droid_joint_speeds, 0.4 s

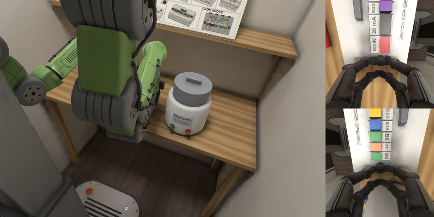R joints -9 -18 35 92 127 139 135, 407 -144 866, 0 0 -100, 100 2 0, 17, tips 17 -15 145, 18 18 145, -18 5 145, -18 -4 145. L joints -12 -5 11 106 121 147 131, 410 127 867, 0 0 -100, -100 2 0, 17, tips 20 18 146, 18 -14 145, -18 -5 145, -18 4 145. Torso joints 781. Base. Camera -195 -376 1442, 70 20 -68, 35 -93 8

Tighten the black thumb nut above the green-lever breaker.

[0.00, 0.01, -0.06, 0.06, -0.02, 0.03, 0.37, 0.98, 0.000, 0.000, 0.000, 0.000, 0.000, 0.000, 0.000, 0.000, 0.000, 0.000, 0.000, 0.000, 0.00, 0.00, 0.00, 0.00, 0.00, 0.00, 0.00, 0.99, 0.000, 0.000, 0.000, 0.000, 0.000, 0.000, 0.000, 0.000, 0.000, 0.000, 0.000, 0.000, 0.000, 0.000, 0.000, 0.000]
